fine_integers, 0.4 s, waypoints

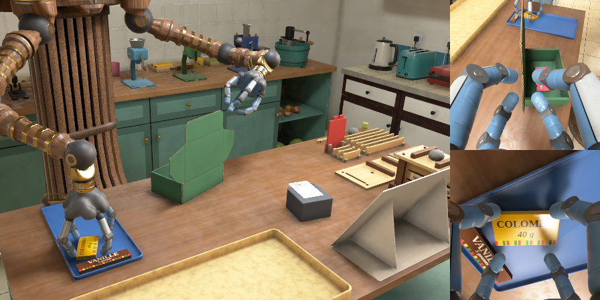R 739 -488 30, -1 -1 -100, -11 99 -1, 100, tips 0 -60 179, 60 0 179, 0 60 178, -60 0 179. L 713 184 298, 7 -86 -50, -68 -41 61, 37, tips 0 28 179, 28 0 179, 0 -28 179, -27 0 179. Base. Camera 1764 -1062 807, -61 69 -39, 75 67 2
73938,-48805,3040,1712,-31313,88,9999,0,-5989,17897,6013,-31,17882,-27,5970,17843,-5989,-31,17869,71350,18393,29778,20052,-7452,5206,3659,0,2813,17897,2770,-15,17852,-31,-2806,17895,-2742,43,17899,0,0,0

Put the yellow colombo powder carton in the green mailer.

73701,-49291,2364,1692,-31353,45,10005,0,-5997,17949,6058,40,17924,-26,5998,17844,-6020,-41,17871,71362,18374,29781,20055,-7451,5202,3699,0,2815,17894,2780,-23,17849,-11,-2814,17895,-2731,36,17902,3,4,3
